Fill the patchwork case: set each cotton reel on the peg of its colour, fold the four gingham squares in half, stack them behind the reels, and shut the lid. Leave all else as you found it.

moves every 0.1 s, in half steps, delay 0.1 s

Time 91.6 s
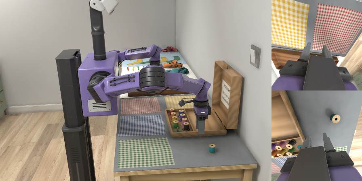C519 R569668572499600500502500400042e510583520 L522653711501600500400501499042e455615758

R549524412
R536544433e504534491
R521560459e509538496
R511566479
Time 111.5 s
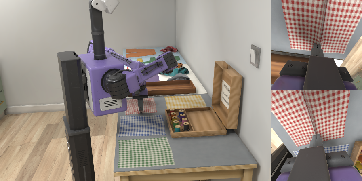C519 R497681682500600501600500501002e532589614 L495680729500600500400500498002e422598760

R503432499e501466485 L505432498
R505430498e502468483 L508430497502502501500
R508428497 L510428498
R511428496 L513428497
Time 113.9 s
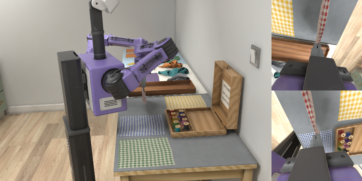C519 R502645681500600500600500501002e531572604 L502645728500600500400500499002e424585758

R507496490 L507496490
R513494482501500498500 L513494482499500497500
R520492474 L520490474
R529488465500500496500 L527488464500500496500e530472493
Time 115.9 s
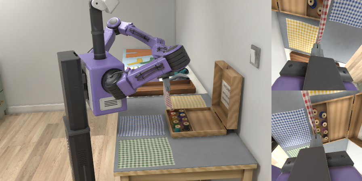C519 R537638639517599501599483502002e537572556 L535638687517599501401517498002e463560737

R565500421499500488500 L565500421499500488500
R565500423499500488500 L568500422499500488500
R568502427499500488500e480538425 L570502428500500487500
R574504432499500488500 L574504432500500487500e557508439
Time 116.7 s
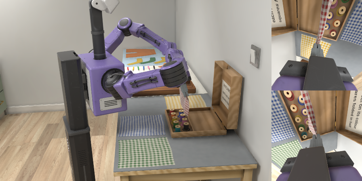C519 R559639617529596501596471503002e531583534 L557638665529596501404529497002e482560718

R595516463500500482500 L596514465501500480500
R597520468500500482500 L598518471501500480500
R596522474500500482500 L598522478500500482500
R592526481501500485500 L596526483501500485500
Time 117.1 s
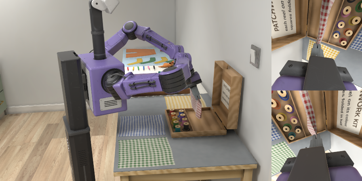C519 R573641611537593501593463503002e530587530 L571641658538593501407538497002e489565709

R587528488499500488500 L590526489500500487500e541556463
R580530493500500491500 L582528497
R571528497 L573528501500500491500
R561526499501500494500 L563526505
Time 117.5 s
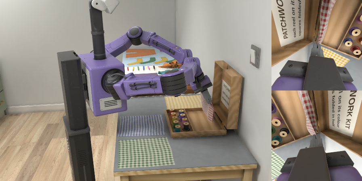C519 R588646609544590501590456503002e532590531 L586645655544590501410544498002e497575702

R553522502e513514513 L555522506501500494500
R544518502500500496500e513516513 L545518505
R536514500500500496500e512514513 L537514503
R527512500 L528512503500500496500
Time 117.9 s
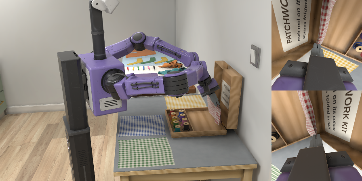C519 R596649609546589501589454502002e534592534 L595649656546589501411546498002e500581698

R518508500 L520508501
R511504501 L511504501
hold
L502500501
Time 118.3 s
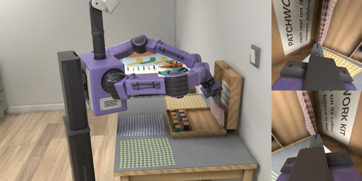C519 R600651609547588501588453502002e535593535 L598650656547588501412547498002e501583696

hold
hold
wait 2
R497502501 L497502501
R494504499 L496504500
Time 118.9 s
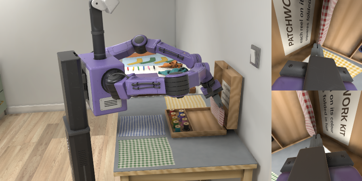C519 R600651609547588501588453502002e535593535 L598650656547588501412547498002e501583696

R489510499 L490510502
R485514499501500498500 L486514502502500501500
R480520499 L481522502
R476524499 L478526500
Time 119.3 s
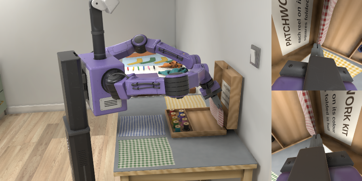C519 R598652609547588501588453502002e535593534 L597652656547588501412547498002e501583697

R473530500 L473532500499498502500
R471532499 L470534501
R470534501501500503500 L470534501
R471534499 L470534501501500503500e498500513
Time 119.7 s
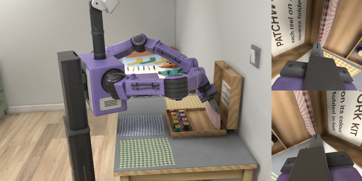C519 R594657609547588501588453502002e534594533 L593657656547588501412547497002e500582698

R470534501 L473534500
R471534499 L473536500
R473534500 L473536500
R473534500499500502500 L473534500
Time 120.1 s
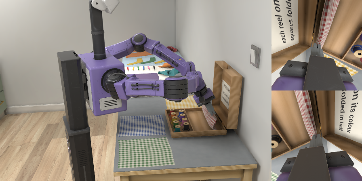C519 R590662609546589502589454502002e533596532 L589662656546589502411546497002e500581700

R476530499 L473530500
R479526501 L478526500
R484520501 L484518501499500502500
R488514501 L488514501
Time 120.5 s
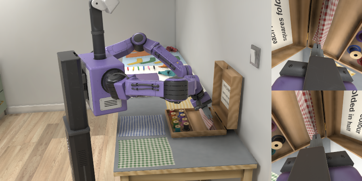C519 R586667609546589502589454502002e533597531 L585667656546589502411546497002e500581700

hold
R496504500
hold
hold
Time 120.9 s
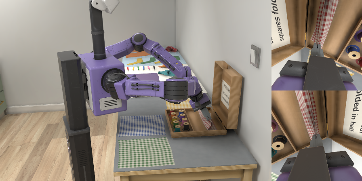C519 R585668609546589502589454502002e533597531 L584668656545589501411545497002e500581701

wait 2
R503496499 L503496499
R504494500 L504494500501500498500
R510488498 L509488500
R513482500 L513482500
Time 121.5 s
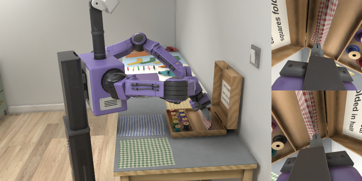C519 R586667609546589501589454502002e533597531 L584667656545589501411545497002e500581700

R520476501 L521474499501502498500
R524472501499502497500e504498506 L527470500
R527468500 L530466499499502497500
R530468499 L531466500500502496500
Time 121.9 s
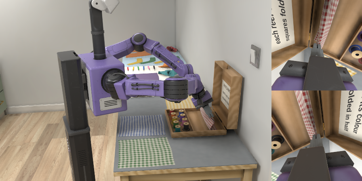C519 R589664609546589501589454502002e534596532 L588663656546589501411546498002e500581700

R531468500 L531464500
R533470501 L531466500
R533472501 L533466501
R536476500501498498500 L531468500500498500500
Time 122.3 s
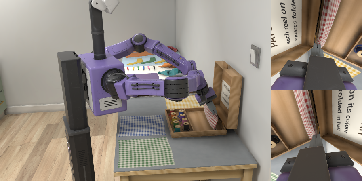C519 R593660609546589501589454502002e534595533 L592659656547588501412547499002e500581699

R533480501 L529472501
R530482499 L525476499500496500500
R522486500500498500500 L521480499
R515490501 L515486501
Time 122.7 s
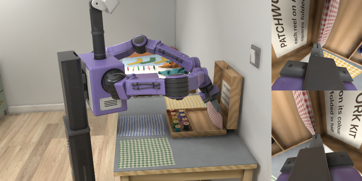C519 R598656609547588502588453502002e535594534 L596654656547588502412547498002e501583697

R511494501
hold
L500498500
hold
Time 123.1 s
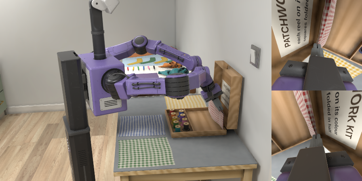C519 R600655609546589502588453503002e535594535 L598653656547588502412547497002e501584695

hold
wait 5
R497502501 L497502501
R496504500 L496504500
R491508500 L493508501
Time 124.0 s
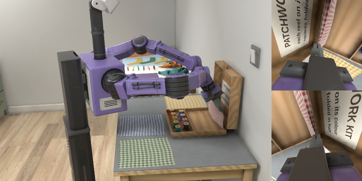C519 R600656609547588502588453503002e535594535 L598653656547588502412547497002e501584695

R487512500500498500500 L488514501e500500509
R482516500 L482518500e500500513
R479520501 L478524500500498500500
R478524500 L475526501
